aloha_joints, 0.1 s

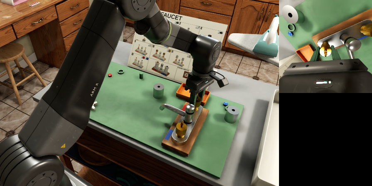R joints 11 53 69 0 58 94, 628 -178 95, 0 0 -100, -97 26 0, 36. Torso joints 491. Base. Camera -39 -360 715, 63 41 -66, 55 -84 0
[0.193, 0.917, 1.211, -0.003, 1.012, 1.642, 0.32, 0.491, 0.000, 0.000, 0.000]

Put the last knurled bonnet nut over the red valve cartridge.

[0.195, 0.917, 1.213, 0.004, 1.006, 2.122, 0.01, 0.491, 0.000, 0.000, 0.000]
